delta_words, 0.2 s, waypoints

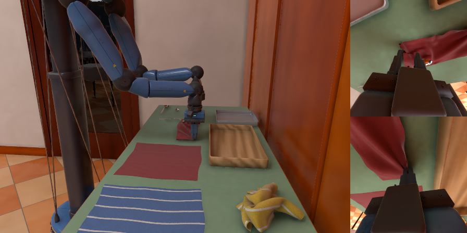R 89 444 1147, 0 100 0, 99 0 -13, 2. L 115 394 1366, 1 100 0, -60 0 -80, 34. Base. Camera 468, 0 29 96, 100 1 0

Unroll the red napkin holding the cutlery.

R right 0 open 1 L left 7 up 2 near 3 cw 9 open 3 B500500500
